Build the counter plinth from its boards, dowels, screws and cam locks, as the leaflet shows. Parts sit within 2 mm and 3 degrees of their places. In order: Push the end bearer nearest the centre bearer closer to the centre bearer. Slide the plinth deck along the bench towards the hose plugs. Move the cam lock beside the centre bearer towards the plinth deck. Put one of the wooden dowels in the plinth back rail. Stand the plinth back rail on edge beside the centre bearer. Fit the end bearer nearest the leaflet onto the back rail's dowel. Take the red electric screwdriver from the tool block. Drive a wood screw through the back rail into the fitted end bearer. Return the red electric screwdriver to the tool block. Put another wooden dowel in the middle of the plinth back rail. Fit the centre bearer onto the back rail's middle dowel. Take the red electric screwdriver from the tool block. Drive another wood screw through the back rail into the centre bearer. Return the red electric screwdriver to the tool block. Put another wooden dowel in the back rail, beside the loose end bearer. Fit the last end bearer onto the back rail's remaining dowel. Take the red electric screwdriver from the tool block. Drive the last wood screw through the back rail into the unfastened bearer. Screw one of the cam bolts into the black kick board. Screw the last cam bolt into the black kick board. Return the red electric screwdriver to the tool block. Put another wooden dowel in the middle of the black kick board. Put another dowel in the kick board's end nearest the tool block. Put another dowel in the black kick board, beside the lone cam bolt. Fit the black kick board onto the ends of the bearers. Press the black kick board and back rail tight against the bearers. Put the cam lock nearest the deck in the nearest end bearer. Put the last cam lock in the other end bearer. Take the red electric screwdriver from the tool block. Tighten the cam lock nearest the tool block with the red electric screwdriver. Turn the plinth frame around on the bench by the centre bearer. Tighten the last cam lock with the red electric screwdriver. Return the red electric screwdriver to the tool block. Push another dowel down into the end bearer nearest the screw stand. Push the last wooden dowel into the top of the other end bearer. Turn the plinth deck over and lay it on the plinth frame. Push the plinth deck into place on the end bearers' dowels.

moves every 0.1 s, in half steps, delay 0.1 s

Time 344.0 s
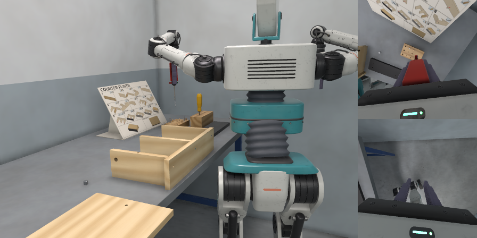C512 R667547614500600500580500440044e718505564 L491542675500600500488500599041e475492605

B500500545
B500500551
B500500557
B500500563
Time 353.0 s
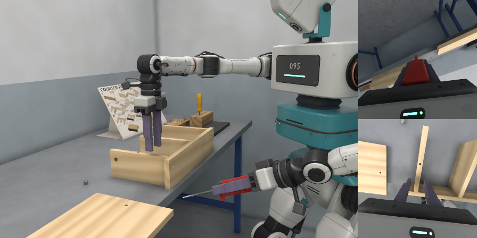C512 R478575478500600500542500591044e528512534 L525593440424542550438477425041e636533373

R500502500 L508496528523490514500e545580531
L508490531525488514500e545578537
L511486531527488516500e547574541
L514486528528488517500e545568545
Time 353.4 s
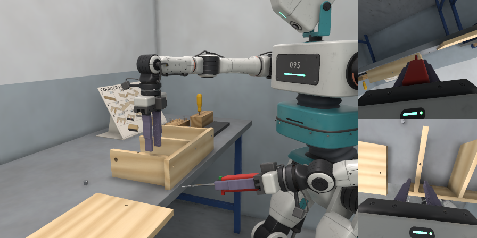C512 R478575479500600500542500591044e528512534 L527592447417526550446484418041e646550380

L514484528528488517500e538560547
L514484528528486517500e532552544
L513486521524488513500e522540537
L507492510513494507500e513520518
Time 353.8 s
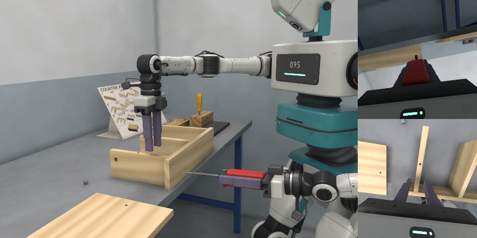C512 R478575478500600500542500591044e528512534 L530589453411504545455496411041e654564390

Le501504504
hold
hold
R500526500
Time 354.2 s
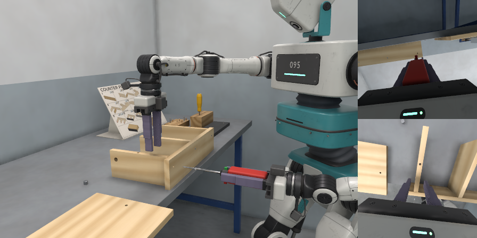C512 R478575479500600500542500591044e528512534 L531588454409499542458499409041e656566392

R500552500
R499562501
R499558501
R500550500
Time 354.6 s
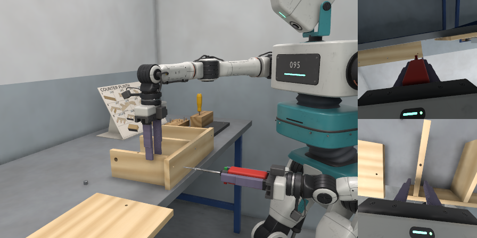C512 R478584479500600500542500591044e527516534 L531588454409499542458499409041e656566392

R500542500
R500536500
R500530500
R500516500
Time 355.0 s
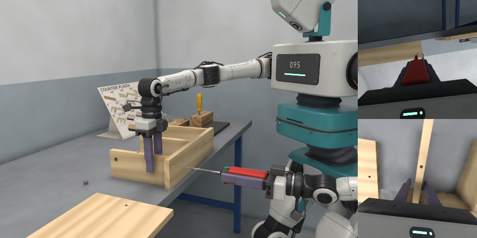C512 R478595479500600500542500591044e528522534 L531588455409499542458499409041e656566392

R500504500
hold
R500500500500500500460
R500500500500500500460
R500500500500500500460
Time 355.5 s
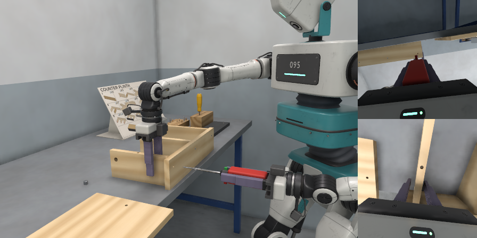C512 R477596479500600500542500591044e528522534 L531588454409499542458499409041e656566392

R500500500500500500460
hold
hold
hold
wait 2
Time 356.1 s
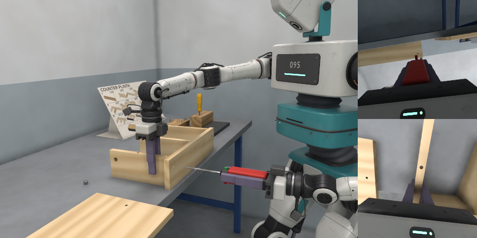C512 R477596479500600501542499591018e528522533 L531588455409499542458499409041e656566392

hold
L489500506500500497500
L474500511
L473498510
L482498507501498499500
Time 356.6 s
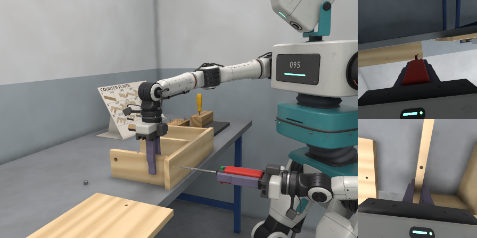C512 R478596479500600501542499591018e528522533 L528588456409500542458500409041e654568394

L489500506
L490500504
hold
hold
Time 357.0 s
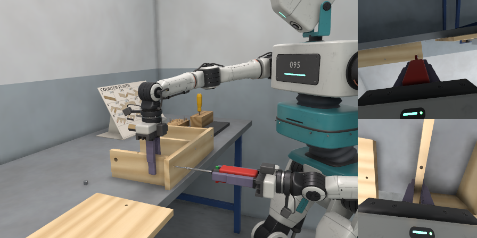C512 R478596479500600501542499591018e528522533 L525588457409500542458501409041e652572397

hold
L497498500
L493498501
L492498503497502500500
L492500503
